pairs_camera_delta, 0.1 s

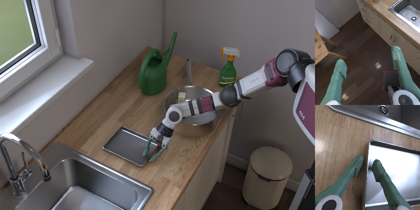R -34 214 1595, -49 83 24, -78 -55 30, 21. L 446 155 906, -55 81 20, -56 -54 63, 100. Camera 1267, 1 -73 -68

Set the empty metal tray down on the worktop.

R: position x=+7 y=-16 z=-9 grip=+39 | L: position x=+0 y=+0 z=+0
